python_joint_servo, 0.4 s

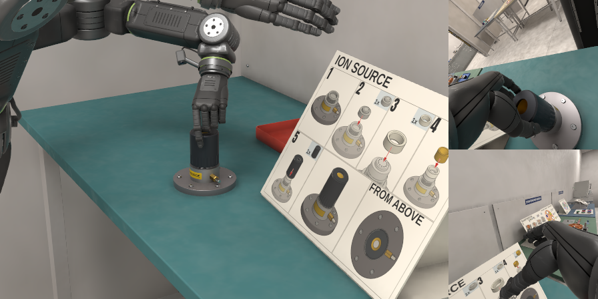R joints -6 131 31 127 63 -71 148, 514 -285 388, 80 16 -58, 36 -90 24, 81, tips 13 -10 103, 18 89 104, 3 90 105, -11 90 102, -24 88 86. L joints 96 30 -99 80 133 -76 -81, 500 64 98, 0 -1 -100, 55 84 -1, 33, tips 13 -8 105, 13 -71 105, 5 -38 53, -9 -36 47, -18 -35 43. Torso joints 662. Base. Camera 46 -1140 575, 35 86 -37, 92 -38 0
right.servo_j([-0.102, 2.294, 0.545, 2.211, 1.091, -1.238, 2.589])
right.gripper.move(0.081)
right.move_thumb(0.013, -0.010, 0.103)
right.move_index(0.018, 0.089, 0.104)
right.move_middle(0.003, 0.090, 0.105)
right.move_ring(-0.011, 0.090, 0.102)
right.move_little(-0.024, 0.088, 0.086)
left.servo_j([1.670, 0.531, -1.719, 1.398, 2.314, -1.330, -1.406])
left.gripper.move(0.033)
left.move_thumb(0.013, -0.008, 0.105)
left.move_index(0.013, -0.071, 0.105)
left.move_middle(0.005, -0.038, 0.053)
left.move_ring(-0.009, -0.036, 0.047)
left.move_little(-0.018, -0.035, 0.043)
torso.move(0.662)
base.move(0.000, 0.000, 0.000)

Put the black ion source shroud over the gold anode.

right.servo_j([-0.103, 2.295, 0.545, 2.210, 1.091, -1.238, 2.589])
left.servo_j([1.672, 0.545, -1.724, 1.419, 2.307, -1.296, -1.362])
left.move_thumb(0.013, -0.007, 0.105)
left.move_index(0.012, -0.071, 0.105)
left.move_little(-0.018, -0.034, 0.044)
